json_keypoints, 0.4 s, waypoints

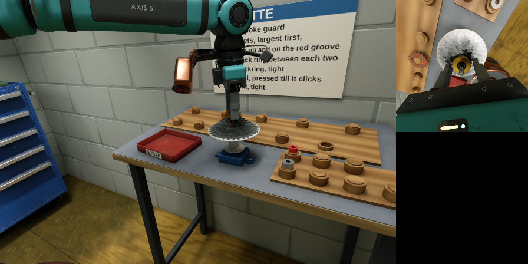R 750 0 146, 0 0 -100, -30 -95 0, 49. Base. Camera 473 -503 351, 30 86 -41, 93 -37 -10
{"arm": {"points": [749.4, -0.5, 265.9, 760.0, 32.5, 145.9, 739.3, -33.5, 145.8]}, "base": [0.0, 0.0, 0.000]}

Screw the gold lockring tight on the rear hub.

{"arm": {"points": [749.6, -0.1, 265.6, 766.9, 17.4, 145.6, 732.5, -17.7, 145.6]}, "base": [-0.2, 0.0, 0.000]}
